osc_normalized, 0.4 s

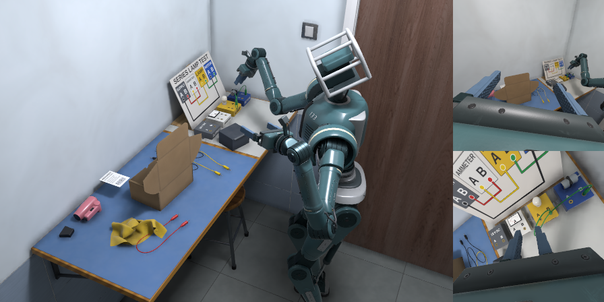R 480 -617 225, 49 -13 -86, -59 -78 -22, 28. L 329 337 549, 68 -73 -7, -72 -65 -25, 110. Base. Camera 267 1760 1460, 10 -81 -58, -99 -12 0

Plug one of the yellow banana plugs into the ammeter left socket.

[0.054, 0.255, -0.005, 0.107, 0.096, 0.023, 0.50, 0.000, 0.000, 0.000, 0.000, 0.000, 0.000, -1.00, 0.000, 0.000, 0.000]
